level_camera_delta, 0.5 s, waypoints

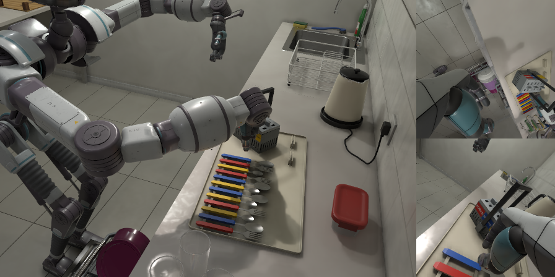R 188 726 1063, 2 100 3, 31 -3 95, 4, tips 22 40 153, 24 75 155, 9 55 93. L 73 560 1510, -17 0 -99, -1 -100 0, 29, tips 22 -34 153, 30 -82 155, 6 -83 154. Base. Camera 1699, 4 56 83, 100 -7 0

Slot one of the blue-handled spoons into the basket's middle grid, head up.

R497540486500504501499t500501500i500500500m499500500 L500500500500500500501t500500500i500501500m500500500 B500500500
